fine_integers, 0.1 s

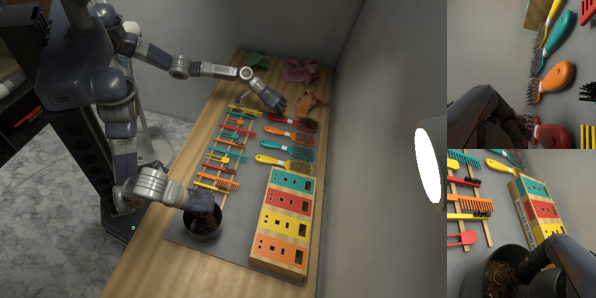R 247 -517 117, 1 -17 -98, 100 7 0, 0, tips 17 39 125, 24 51 126, 7 48 126, -10 43 56, -22 42 51. L 729 -124 57, 67 -25 -70, 0 94 -34, 0, tips 21 -44 80, 18 -45 124, 6 -44 74, -10 -40 66, -22 -38 60. Base. Camera 177 -849 850, 23 59 -78, 95 -31 4
24682,-51735,11714,20568,21964,-1827,0,1715,3855,12454,2400,5089,12590,673,4842,12591,-999,4308,5582,-2190,4205,5088,72909,-12382,5696,-1623,23816,-4141,0,2118,-4383,8035,1772,-4532,12361,610,-4386,7414,-981,-3998,6594,-2224,-3842,6013,0,0,0

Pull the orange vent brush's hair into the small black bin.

24702,-51852,11539,20565,21937,-1905,0,1929,7390,10592,1859,3205,11680,364,3050,11384,-1037,4265,5577,-2133,4131,5117,72937,-12379,5694,-1619,23811,-4140,0,2174,-4372,8034,1743,-4730,12403,609,-4386,7405,-984,-3999,6651,-2224,-3847,6014,0,1,0
